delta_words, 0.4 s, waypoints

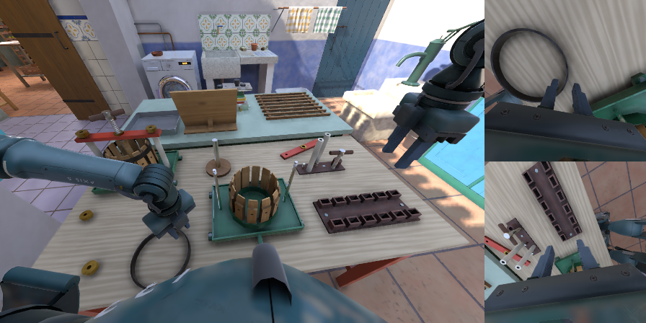R 349 239 278, 1 100 -1, -13 0 -99, 44. L -178 461 208, -2 100 0, 61 1 79, 28. Base. Head 7 43. Camera 509, 0 68 73, 100 0 0

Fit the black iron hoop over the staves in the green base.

R right 0 L down 29 away 2 B500500500
